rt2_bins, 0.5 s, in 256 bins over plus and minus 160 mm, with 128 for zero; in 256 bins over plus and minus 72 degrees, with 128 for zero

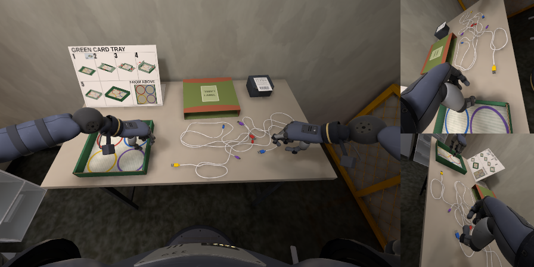R 424 -289 959, 8 15 -98, 47 87 18, 8, tips 17 31 106, 18 63 108, 7 43 74, -10 40 66, -22 39 60. L 457 211 920, 0 0 -100, -51 86 0, 16, tips 15 -25 124, 15 -68 125, 6 -44 75, -10 -40 66, -22 -39 60. Base. Head 0 54. Camera 123 0 1464, 58 0 -81, 0 -100 0

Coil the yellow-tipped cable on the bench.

0 128 128 128 128 128 128 235 128 128 128 128 128 128 128 128 128 128 128 128 128 128 128 119 86 111 128 128 45 213 128 128 128 128 128 128 128 128 128 128 128 128 128 128 128 128 128 128 128 128
